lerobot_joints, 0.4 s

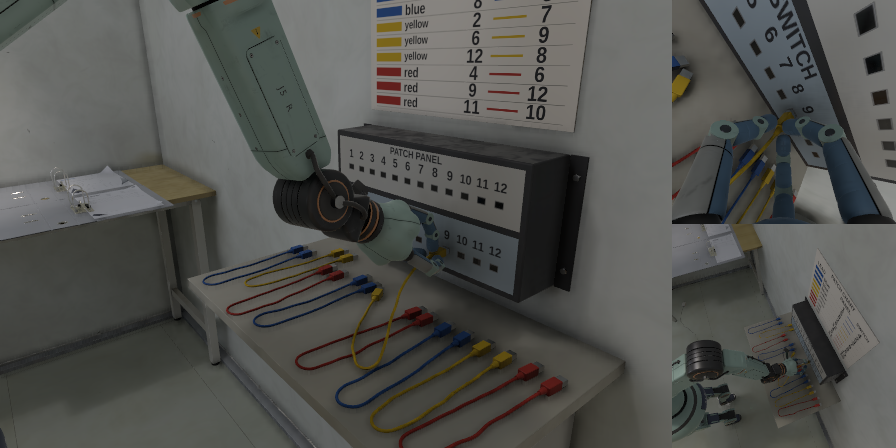R joints 8 40 112 -15 -39 67, 648 -53 119, 86 4 -51, 30 -85 43, 13, tips 0 -18 146, 6 4 143, -16 9 146. Torso joints 284. Base. Camera 126 -531 414, 55 76 -34, 80 -59 -3
{"j1.pos": 7.6, "j2.pos": 39.9, "j3.pos": 111.7, "j4.pos": -14.6, "j5.pos": -38.6, "j6.pos": 66.8, "grip.pos": 9, "thumb_x.pos": 0.0, "thumb_y.pos": -17.7, "thumb_z.pos": 145.6, "index_x.pos": 5.7, "index_y.pos": 3.6, "index_z.pos": 143.4, "middle_x.pos": -16.4, "middle_y.pos": 8.6, "middle_z.pos": 145.9, "t1.pos": 283.6, "forward.pos": 0.0, "left.pos": 0.0, "turn_left.pos": 0.0}

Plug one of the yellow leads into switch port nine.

{"j1.pos": 7.7, "j2.pos": 41.5, "j3.pos": 114.2, "j4.pos": -12.5, "j5.pos": -47.6, "j6.pos": 64.4, "grip.pos": 14, "thumb_x.pos": 0.0, "thumb_y.pos": -18.1, "thumb_z.pos": 146.5, "index_x.pos": 13.4, "index_y.pos": 7.8, "index_z.pos": 146.9, "middle_x.pos": -16.1, "middle_y.pos": 9.0, "middle_z.pos": 146.9, "t1.pos": 283.7, "forward.pos": -0.1, "left.pos": -0.1, "turn_left.pos": 0.0}
